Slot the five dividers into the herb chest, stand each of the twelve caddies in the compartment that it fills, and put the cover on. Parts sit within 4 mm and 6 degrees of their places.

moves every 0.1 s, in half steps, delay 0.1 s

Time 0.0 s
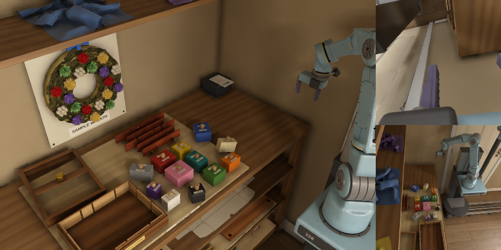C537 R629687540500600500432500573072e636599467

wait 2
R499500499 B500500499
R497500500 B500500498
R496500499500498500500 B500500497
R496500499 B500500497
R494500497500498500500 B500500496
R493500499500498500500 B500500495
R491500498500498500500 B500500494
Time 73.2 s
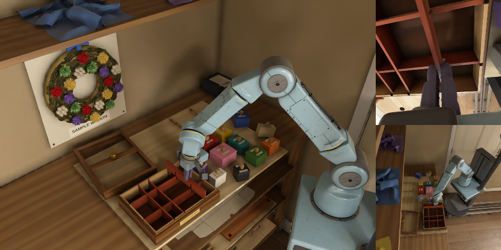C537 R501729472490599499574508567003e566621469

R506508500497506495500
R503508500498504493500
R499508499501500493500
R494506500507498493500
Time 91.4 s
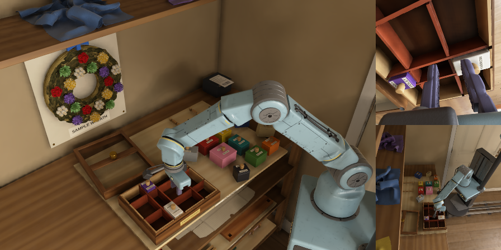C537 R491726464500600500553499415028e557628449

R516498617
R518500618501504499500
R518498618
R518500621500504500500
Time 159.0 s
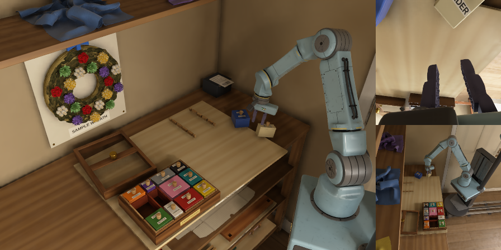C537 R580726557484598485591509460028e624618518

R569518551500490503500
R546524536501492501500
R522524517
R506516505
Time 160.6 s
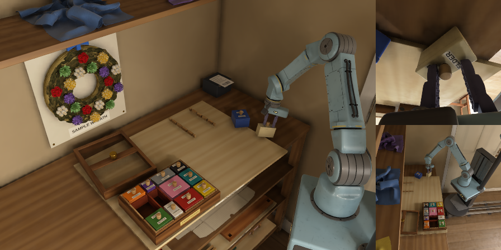C537 R591737564483597484593511465028e631626527

hold
R500500500500500500472
hold
hold
hold
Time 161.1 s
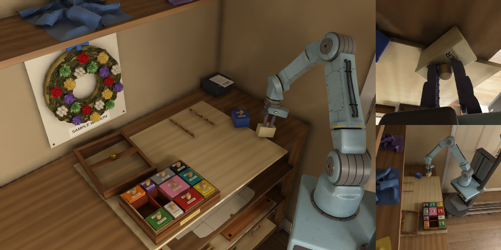C537 R591737564483597484593511465015e631626527

hold
hold
R500490500
R500476500
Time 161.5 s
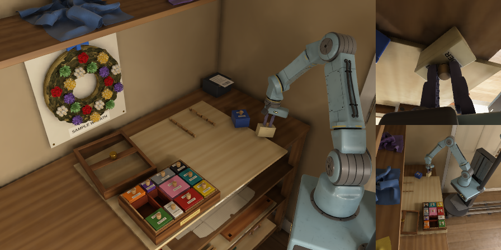C537 R591736564483597484593511465014e631626526

R497452497
R491430492500502497500
R476418479500506497500
R460422461500510497500
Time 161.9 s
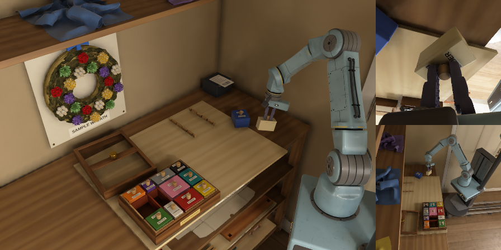C537 R589723561484598485592509463014e630618518

R442438445498514496500
R425456430500518494500
R418476424501520493500e455474451
R411488417501522493500e452482457
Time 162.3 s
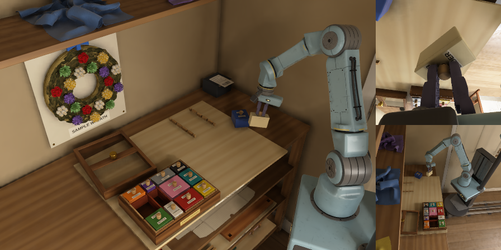C537 R574712548486598487587506452014e621610506

R406498413500522494500
R408500414500522494500
R409500416500522494500
R406500413501524493500
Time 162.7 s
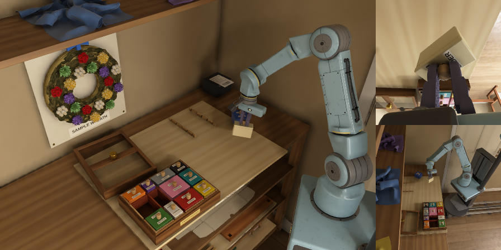C537 R553712529489599489578502438014e608608497

R406500413501524493500
R408500414501522496500
R409500416501522496500
R408500414503524494500e439514466
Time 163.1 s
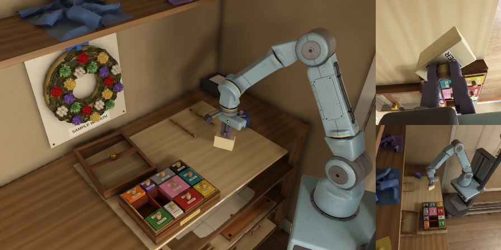C537 R533712510492599492566499425014e594609488

R406500413503524494500
R408500414501522496500
R408500414501522496500
R409500416501524496500
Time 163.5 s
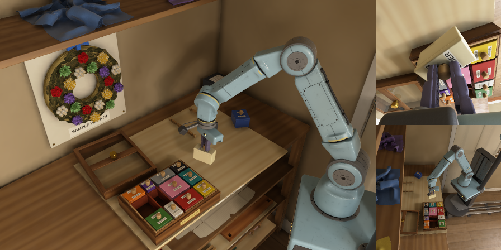C537 R512712491496600495552498415014e580613480

R408500414503524497500
R406500413504522496500
R412504416504522496500
R416508422503520497500e437550457
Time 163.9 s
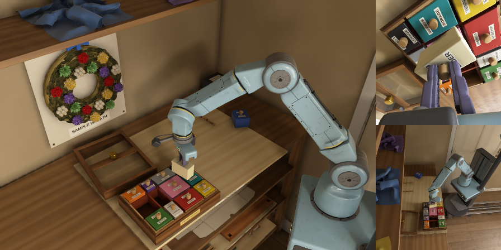C537 R492713473499600498536498407014e565622468

R421514426503518497500
R432522439503516497500
R449530452501512499500
R473534476500508500500
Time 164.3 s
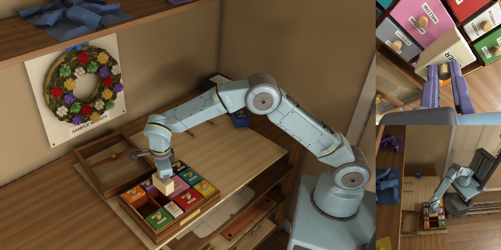C537 R478717459501600499525499403014e553634460

R491526492
R500512500
hold
hold
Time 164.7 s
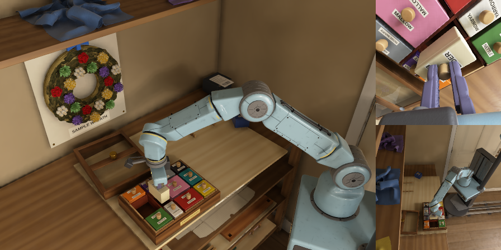C537 R476721458501600499523499403014e551636459

hold
R499510501
R500520503
R500528503
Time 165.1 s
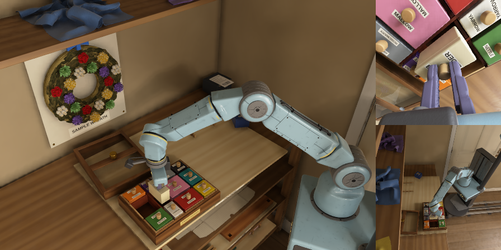C537 R476723458501600499523499403014e550637459

R500532500
R500538500
R500544500
R500536500
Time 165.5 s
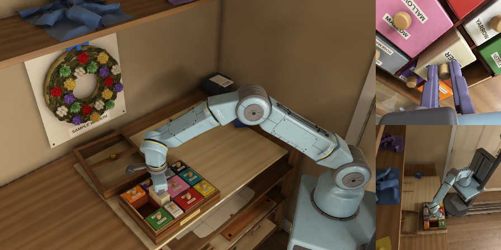C537 R476731458501600499523499403014e548640459

R500526500
R500512500
hold
hold
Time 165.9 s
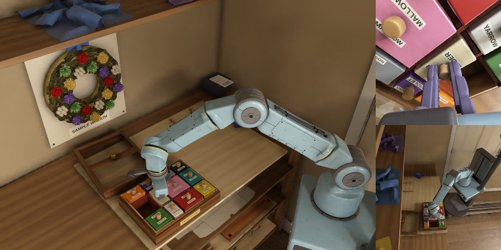C537 R476734458500600499523499403014e547642459

R500502500500500500514
hold
hold
hold
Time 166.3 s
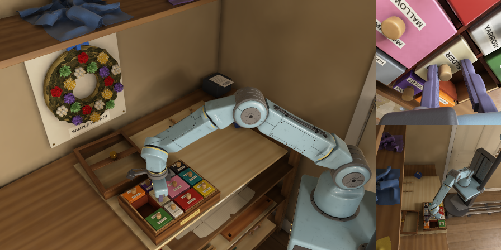C537 R477735458500600499523499403028e547642459

R499492504
R498480509e505494510
R508468521e514480518
R525462541e525466526
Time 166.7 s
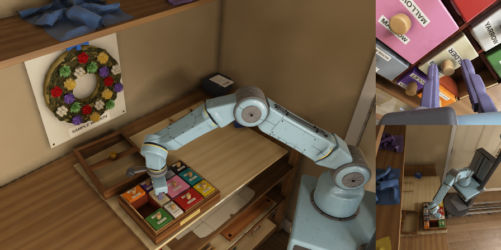C537 R477731461500600499523499403028e549640461

R543466563e535458536
R557480583e539458546
R564492593e541460550
R569498602e543464554
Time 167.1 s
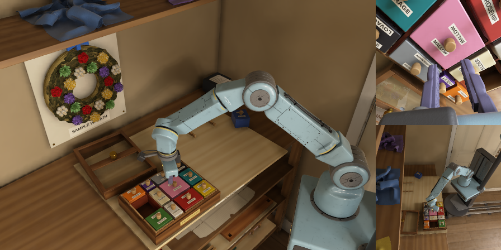C537 R488726477500600499523499403028e557630470

R571498604e541470556
R571500604e543476554
R571500604501498499500e543480554
R572500605
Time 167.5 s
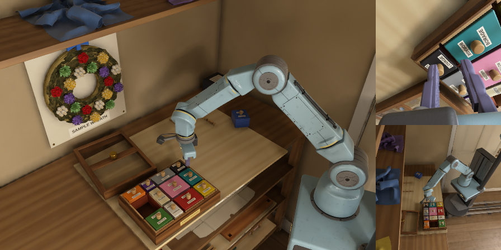C537 R504726500500600500524499403028e567625482

R572498605
R571498604
R571500604
R571500604e544498556
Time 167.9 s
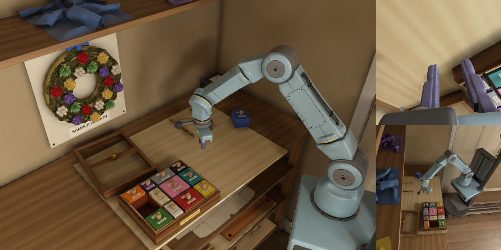C537 R518726520501600500524499403028e573622491

R569498602500500500500
R571498607
R571500604
R571500604
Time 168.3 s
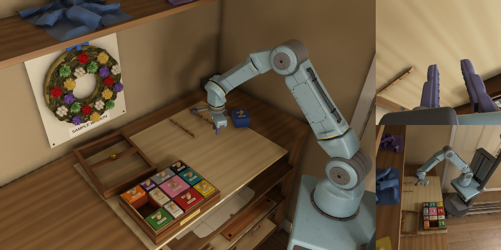C537 R535725545500600499524499403028e585623505

R574500606e541514556
R572500605500498500500e543518557
R568502601e538522553
R566504600e535528550
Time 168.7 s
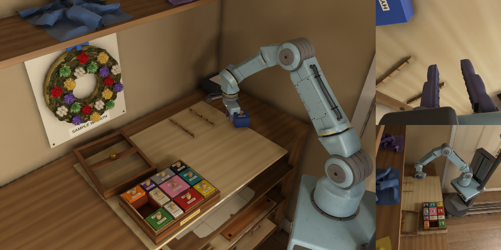C537 R549725565500600499525499403028e592625514

R562506593e532530548
R555510582e528532544
R540516560
R526522537
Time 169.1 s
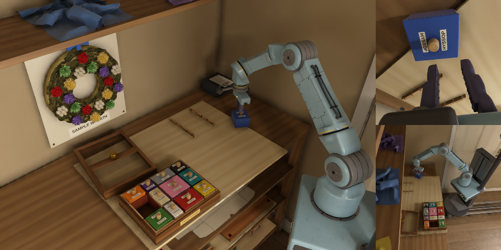C537 R562727584500600499525499403028e599632524

R514518518
R503508505
hold
hold
hold
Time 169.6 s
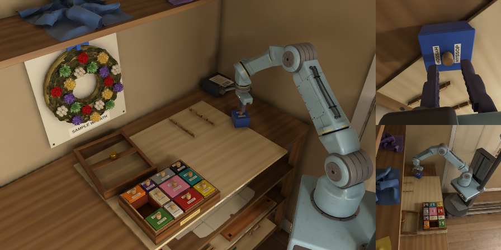C537 R565730587500600499525499403028e600635528

R500512497
R501526496
R501530493
R501526493
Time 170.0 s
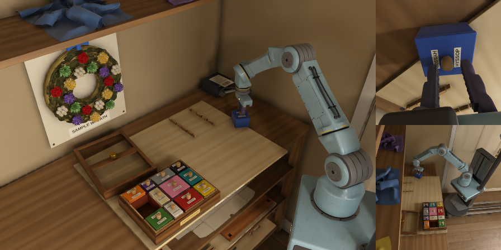C537 R565734586501600499525499403028e599637529

R501514496
R501506499
hold
hold
R500500500500500500472
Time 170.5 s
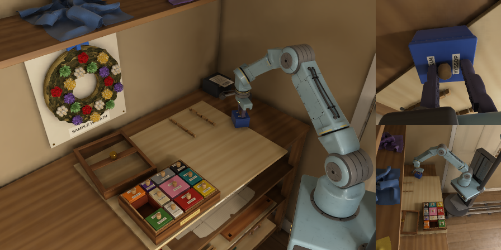C537 R565736586501600499525499403028e599637529

hold
hold
hold
hold
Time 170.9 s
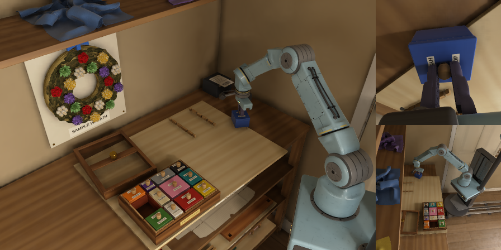C537 R565736586500600499525499403015e599637529

hold
R500496500
R500484500
R499466499
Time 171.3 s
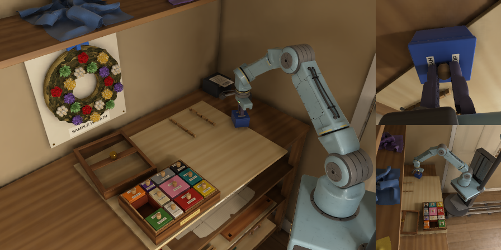C537 R565735586500600499525499403014e599637528

R494440492
R486420482500498500500
R472418462500496500500e505452459
R459430441500492500500
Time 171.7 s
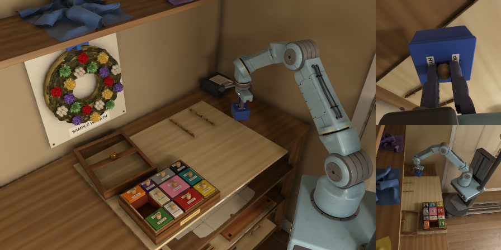C537 R562720581500600500527500404014e600628522

R446452422500490500500
R436470410500490500500
R430486402500488500500
R428494400500488500500
